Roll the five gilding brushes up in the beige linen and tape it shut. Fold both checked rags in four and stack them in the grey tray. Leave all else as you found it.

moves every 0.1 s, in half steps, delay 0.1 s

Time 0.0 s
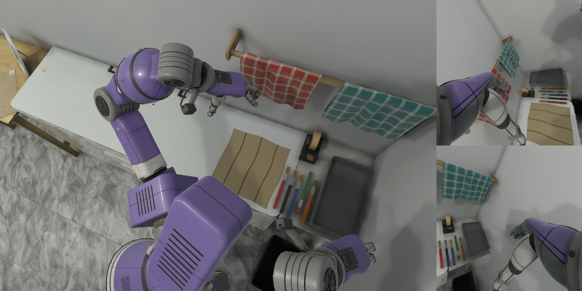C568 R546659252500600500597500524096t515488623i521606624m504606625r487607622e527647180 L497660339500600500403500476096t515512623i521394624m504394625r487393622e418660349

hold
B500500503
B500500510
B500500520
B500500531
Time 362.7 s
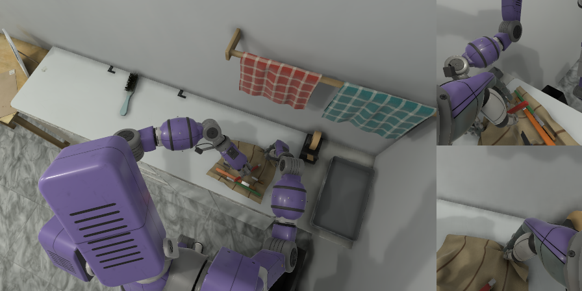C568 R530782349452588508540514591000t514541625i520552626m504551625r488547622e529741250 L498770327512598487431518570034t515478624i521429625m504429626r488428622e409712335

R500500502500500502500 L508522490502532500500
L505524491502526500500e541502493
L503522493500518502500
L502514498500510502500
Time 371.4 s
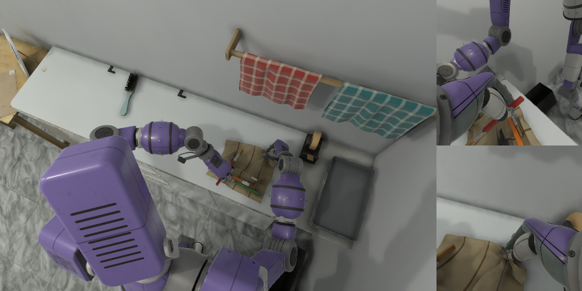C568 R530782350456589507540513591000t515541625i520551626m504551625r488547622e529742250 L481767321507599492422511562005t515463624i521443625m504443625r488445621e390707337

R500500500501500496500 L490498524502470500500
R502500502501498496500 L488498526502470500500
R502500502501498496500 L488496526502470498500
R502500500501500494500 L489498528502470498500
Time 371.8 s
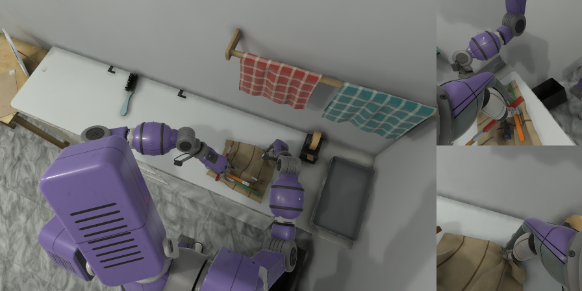C568 R530782350460591507540510591000t515541625i520551626m504551625r488547622e529742250 L479767327509599495409510539005t515463624i521443625m504443625r488445621e382705336

R500500500 L491498530502470500500e477488498
R500500502499500496500 L489498530502470500500e479488498
R500502502499500494500 L489498530502470500500e479492494
R500502500501500494500 L489500530502470500500e481498493
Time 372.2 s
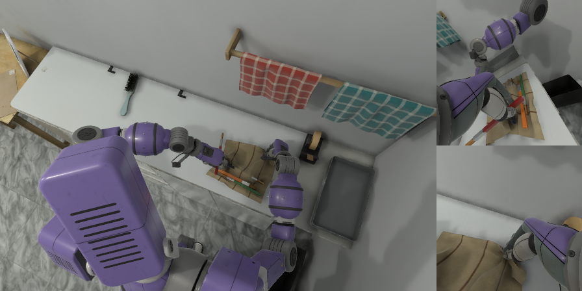C568 R531782350463592507541509591000t515541625i520551626m504551625r488547622e529742250 L477766333510599498403510520005t515463624i521443625m504443625r488445621e378703335

R500500500501498496500 L489500530502470498500
R500502500499498496500 L489500530502470500500
R502498502501500496500 L491498528502470500500
R502500502501500496500 L491502530500470500500
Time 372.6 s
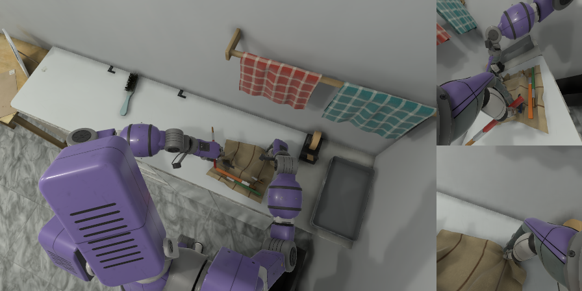C568 R531782350466594508540507591000t515541625i520551626m504551625r488547622e529742250 L474766341510599502401511495005t515463624i521443625m504443625r488445621e373704333

R502502500499500494500 L491504530500470502500
R500502500499500494500 L489506532500470502500t501486495
R500502502501500496500 L490506534500470500500
R500502502501500496500 L490510534500470502500
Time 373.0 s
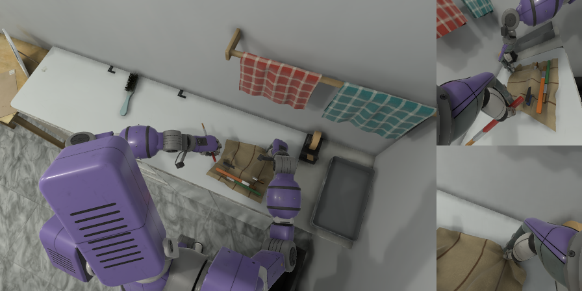C568 R531783350470595508541505591000t515541625i520551626m504551625r488547622e529742250 L472767347509600504404510475005t515463624i521443625m504443625r488445621e372706332

R500502500499500496500 L490510536500470502500
R500500500499500494500 L490510536500470502500
R500500502501500494500 L490512534498470502500
R500502502501500496500 L490512534500470502500
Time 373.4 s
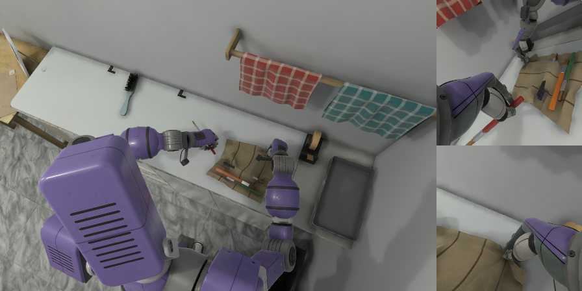C568 R531783351474596508541503591000t515541625i520551626m504551625r488547622e528742250 L469770356506600505413508451005t515463624i521443625m504443625r488445621e372711330

R502504500499500496500 L491512532500470502500e508510499
R502502500499500496500 L493512530500470500500
R500502502501500494500 L493512528500470502500
R500502502501500494500 L492512524500470502500
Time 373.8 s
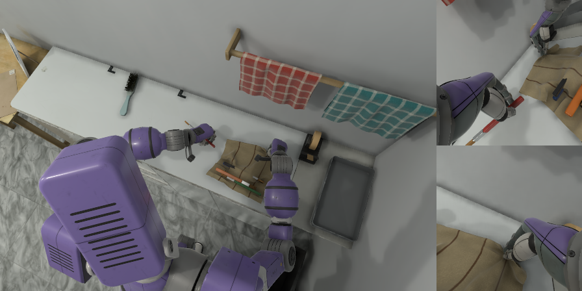C568 R532784351477597508541502591000t515541625i520551626m504551625r488547622e528743250 L467773363504600505427507432005t515463624i521443625m504443625r488445621e374714329

R500502500499500496500 L494512523500470502500
R502502500499500496500 L495514519498472502500
R502502500499500494500 L495518519498472502500
R502504502499500492500 L492532524496472503500
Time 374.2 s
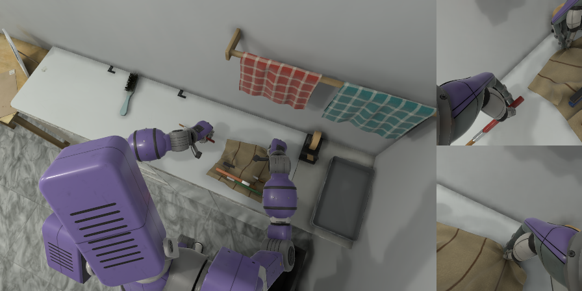C568 R532784351481598508541501591000t515541625i520551626m504551625r488547622e528743250 L466776368501600505444505417005t515463624i521443625m504443625r488445621e378718328

R500506502496500490500 L491542528494474503500
R500504502497500492500 L494538521496480503500
R502502502497500494500 L496528511496486503500
L496516503498492502500
